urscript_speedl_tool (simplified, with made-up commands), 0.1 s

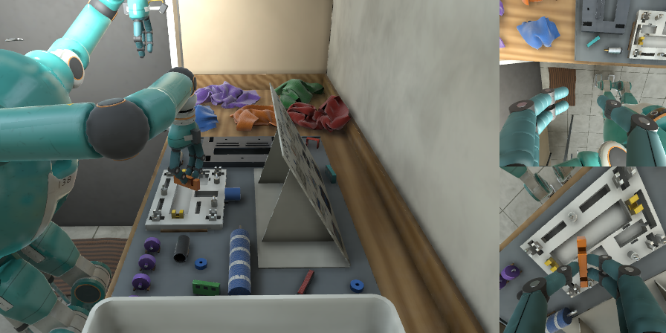R -155 510 867, 0 100 -1, 54 1 84, 7, tips 0 -12 145, 12 12 146, -12 12 146. L -316 286 1229, 0 100 0, 2 0 -100, 42, tips 0 30 145, 12 -29 146, -12 -29 146. Base. Camera 606, 0 49 87, 100 0 0

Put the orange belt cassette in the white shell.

right: speedl(in_tool([0.103, 0.255, 0.010, 0.01, -0.05, -1.12]), a=5)
right: rq_move(255)
right: set_thumb([0.000, 0.000, 0.000])
right: set_index([0.000, 0.000, 0.000])
right: set_middle([0.000, 0.000, 0.000])
left: speedl(in_tool([0.000, 0.000, 0.000, 0.00, 0.00, 0.00]), a=5)
left: rq_move(169)
left: set_thumb([0.000, 0.000, 0.000])
left: set_index([0.000, 0.000, 0.000])
left: set_middle([0.000, 0.000, 0.000])
set_base([0.000, 0.000, 0.00])
